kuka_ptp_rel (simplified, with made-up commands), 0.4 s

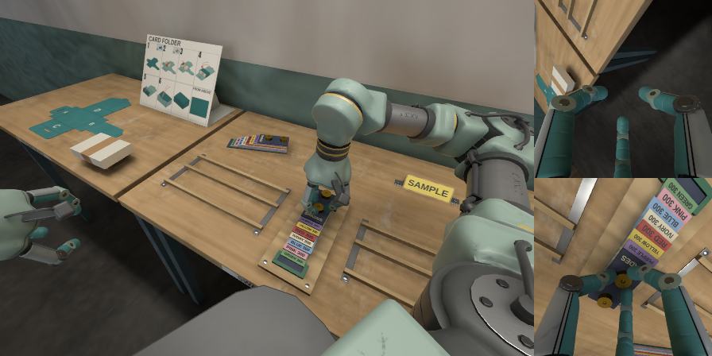R joints 83 74 -69 134 -127 126 164, 335 -339 62, 0 0 -100, 85 53 0, 22, tips 0 -19 145, 19 4 146, -13 14 145. L joints -47 141 54 130 -117 57 -91, 482 129 140, 50 -23 -84, -86 -23 -45, 50, tips 0 33 147, 29 -16 147, -28 -17 146. Torso joints 223. Base. Camera 96 -45 466, 63 -40 -67, -53 -85 0

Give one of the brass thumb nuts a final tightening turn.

R: PTP_REL {A1 5.39, A2 0.66, A3 -3.99, A4 -1.32, A5 1.93, A6 -0.14, A7 -26.33}
R: GRIP(37.1)
R: SET_thumb({thumb_x 0.0, thumb_y -8.3, thumb_z 1.2})
R: SET_index({index_x 4.9, index_y 8.7, index_z 1.1})
R: SET_middle({middle_x -8.3, middle_y 0.7, middle_z 0.8})
L: PTP_REL {A1 -0.09, A2 -0.01, A3 0.03, A4 0.02, A5 -0.12, A6 0.04, A7 0.05}
L: GRIP(50.0)
